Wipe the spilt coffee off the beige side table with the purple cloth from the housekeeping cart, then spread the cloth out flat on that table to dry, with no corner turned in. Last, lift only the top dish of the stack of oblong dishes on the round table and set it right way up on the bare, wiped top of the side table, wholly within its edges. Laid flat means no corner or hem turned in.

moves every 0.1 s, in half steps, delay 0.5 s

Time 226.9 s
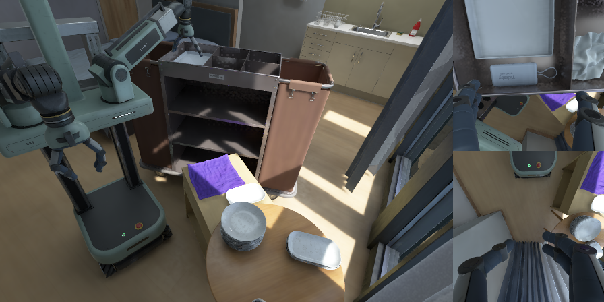C541 R413617357508599493576499566045t500468645i512530647m488530647e391565376 L453606584500600507594502466126t500584641i512417642m488416642e436557564

L587506385499544496500
L581506384499542496500
L581506382497542495500
L579508381497540495500
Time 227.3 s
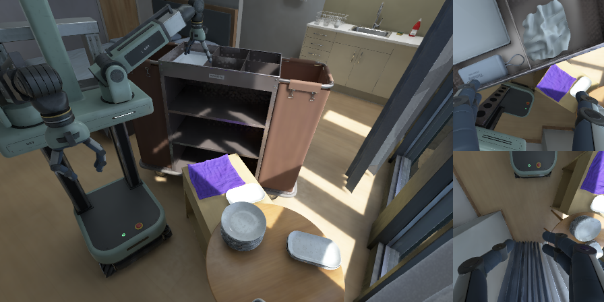C541 R413617357508599493576499566045t500468645i512530647m488530647e391565376 L473607565502600507578503437126t500584641i512417642m488416642e453557548

L581508382497540495500
L579510383499540498500
L576508386499540498500
L565506402499534496500
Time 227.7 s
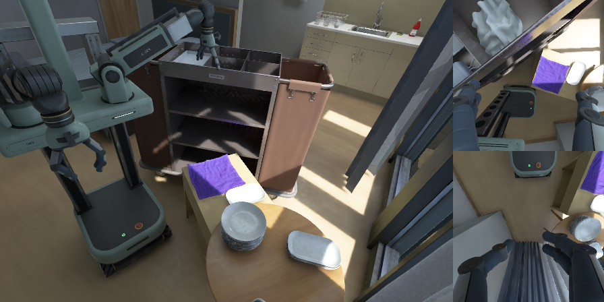C541 R413617357508599493576499566045t500468645i512530647m488530647e391565376 L487608546505600506560502420126t500584641i512417642m488416642e463558533

L552504421499526496500
L532502453499516498500
L515500477
hold
